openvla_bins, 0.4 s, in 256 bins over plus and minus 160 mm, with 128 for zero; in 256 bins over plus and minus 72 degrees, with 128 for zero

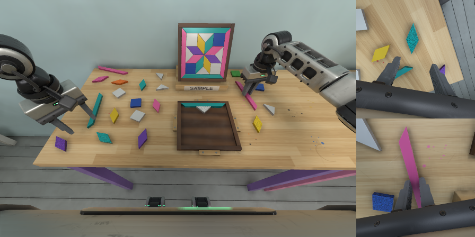R 310 -119 580, 0 58 82, -98 16 -11, 16. L -300 13 398, 0 58 82, -66 62 -43, 60. Base. Head 0 55. Camera 1285, 0 -57 -82

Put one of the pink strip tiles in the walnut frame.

127 119 112 128 128 128 1 128 128 128 128 128 128 141 128 128 128 128 128
